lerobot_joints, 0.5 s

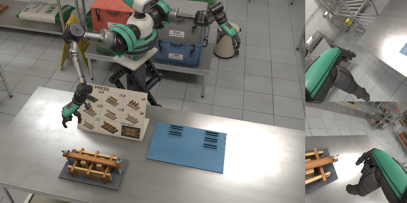R joints 45 133 -77 102 78 -64 104, 102 -736 1048, 1 2 -100, -48 -87 -2, 39, tips 15 10 125, 15 84 126, 7 44 74, -10 40 66, -21 39 59. L joints 90 20 -48 82 49 -105 42, 574 90 1274, 0 0 -100, -100 0 0, 96, tips 15 12 123, 21 -106 124, 4 -106 125, -13 -107 122, -28 -104 102. Torso joints 333. Base. Camera 1113 -1460 2330, -41 60 -69, 82 57 1
{"right_j1.pos": 44.9, "right_j2.pos": 132.8, "right_j3.pos": -77.3, "right_j4.pos": 102.3, "right_j5.pos": 77.6, "right_j6.pos": -64.3, "right_j7.pos": 103.9, "right_grip.pos": 40, "right_thumb_x.pos": 14.8, "right_thumb_y.pos": 10.0, "right_thumb_z.pos": 124.7, "right_index_x.pos": 15.0, "right_index_y.pos": 83.6, "right_index_z.pos": 125.7, "right_middle_x.pos": 6.7, "right_middle_y.pos": 43.8, "right_middle_z.pos": 73.7, "right_ring_x.pos": -9.8, "right_ring_y.pos": 40.0, "right_ring_z.pos": 66.0, "right_little_x.pos": -21.2, "right_little_y.pos": 38.8, "right_little_z.pos": 59.5, "left_j1.pos": 90.3, "left_j2.pos": 20.4, "left_j3.pos": -48.3, "left_j4.pos": 81.5, "left_j5.pos": 48.7, "left_j6.pos": -105.1, "left_j7.pos": 41.6, "left_grip.pos": 100, "left_thumb_x.pos": 15.1, "left_thumb_y.pos": 12.0, "left_thumb_z.pos": 123.1, "left_index_x.pos": 21.1, "left_index_y.pos": -105.7, "left_index_z.pos": 124.2, "left_middle_x.pos": 4.0, "left_middle_y.pos": -106.2, "left_middle_z.pos": 125.3, "left_ring_x.pos": -12.5, "left_ring_y.pos": -106.9, "left_ring_z.pos": 121.6, "left_little_x.pos": -28.1, "left_little_y.pos": -104.4, "left_little_z.pos": 102.2, "t1.pos": 332.5, "forward.pos": 0.0, "left.pos": 0.0, "turn_left.pos": 0.0}

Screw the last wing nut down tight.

{"right_j1.pos": 45.2, "right_j2.pos": 136.2, "right_j3.pos": -76.7, "right_j4.pos": 107.7, "right_j5.pos": 77.5, "right_j6.pos": -65.4, "right_j7.pos": 105.9, "right_grip.pos": 45, "right_thumb_x.pos": 14.9, "right_thumb_y.pos": 6.9, "right_thumb_z.pos": 124.7, "right_index_x.pos": 14.9, "right_index_y.pos": 86.9, "right_index_z.pos": 125.7, "right_middle_x.pos": 6.6, "right_middle_y.pos": 43.8, "right_middle_z.pos": 73.8, "right_ring_x.pos": -9.9, "right_ring_y.pos": 40.4, "right_ring_z.pos": 65.8, "right_little_x.pos": -20.4, "right_little_y.pos": 38.9, "right_little_z.pos": 58.9, "left_j1.pos": 90.2, "left_j2.pos": 20.4, "left_j3.pos": -48.2, "left_j4.pos": 81.5, "left_j5.pos": 48.7, "left_j6.pos": -105.1, "left_j7.pos": 41.6, "left_grip.pos": 100, "left_thumb_x.pos": 15.1, "left_thumb_y.pos": 12.0, "left_thumb_z.pos": 123.1, "left_index_x.pos": 21.1, "left_index_y.pos": -105.7, "left_index_z.pos": 124.2, "left_middle_x.pos": 4.0, "left_middle_y.pos": -106.2, "left_middle_z.pos": 125.3, "left_ring_x.pos": -12.5, "left_ring_y.pos": -106.9, "left_ring_z.pos": 121.6, "left_little_x.pos": -28.1, "left_little_y.pos": -104.4, "left_little_z.pos": 102.2, "t1.pos": 332.5, "forward.pos": 0.0, "left.pos": -0.1, "turn_left.pos": 0.0}
